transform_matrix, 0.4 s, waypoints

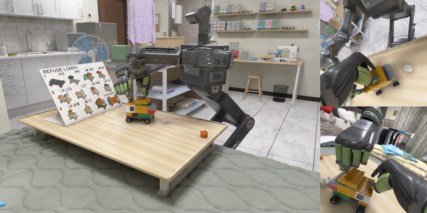R 561 124 232, -8 54 -84, 60 70 39, 5, tips 15 32 124, 15 61 126, 6 44 74, -10 40 66, -21 39 60. L 491 169 256, 0 1 -100, 65 76 1, 8, tips 15 -31 125, 15 -63 125, 6 -44 75, -10 -40 66, -22 -39 59. Base. Camera 948 1185 529, -45 -85 -29, -88 47 0
right matrix: -0.794 0.602 -0.082 0.561 0.473 0.696 0.540 0.124 0.382 0.390 -0.837 0.232; gripper: 0.005; thumb: 0.015 0.032 0.124; index: 0.015 0.061 0.126; middle: 0.006 0.044 0.074; ring: -0.010 0.040 0.066; little: -0.021 0.039 0.060
left matrix: -0.758 0.652 0.004 0.491 0.652 0.758 0.007 0.169 0.002 0.008 -1.000 0.256; gripper: 0.008; thumb: 0.015 -0.031 0.125; index: 0.015 -0.063 0.125; middle: 0.006 -0.044 0.075; ring: -0.010 -0.040 0.066; little: -0.022 -0.039 0.059
base: 0.000 0.000 0.000

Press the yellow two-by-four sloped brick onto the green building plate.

right matrix: -0.794 0.602 -0.080 0.560 0.472 0.695 0.542 0.125 0.382 0.393 -0.836 0.223; gripper: 0.006; index: 0.016 0.061 0.125; middle: 0.006 0.044 0.075; ring: -0.010 0.040 0.067
left matrix: -0.758 0.653 0.002 0.491 0.653 0.758 0.009 0.168 0.004 0.008 -1.000 0.256; thumb: 0.015 -0.030 0.125; index: 0.016 -0.063 0.125; little: -0.021 -0.039 0.058
